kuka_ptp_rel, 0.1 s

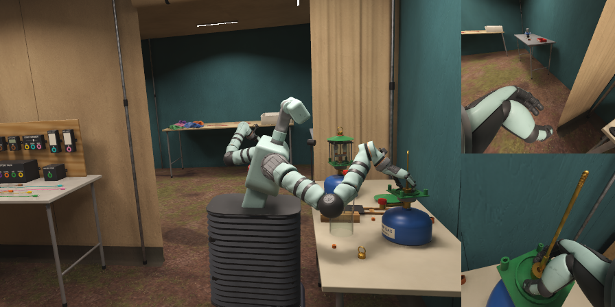R joints 62 57 -12 113 80 -129 138, 632 -290 203, 39 27 -88, 64 -76 5, 34, tips 13 17 104, 18 62 105, 4 67 106. L joints -51 19 105 105 134 -103 71, -1 622 227, 64 -20 -74, -7 -98 20, 30, tips 13 -18 104, 18 -61 105, 3 -60 105. Torso joints 104. Base. Camera 218 -1738 638, -19 97 -18, 98 18 -7

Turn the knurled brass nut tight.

R: PTP_REL {A1 -1.78, A2 1.33, A3 1.63, A4 1.09, A5 0.68, A6 0.67, A7 -0.60}
R: GRIP(32.3)
L: GRIP(30.2)
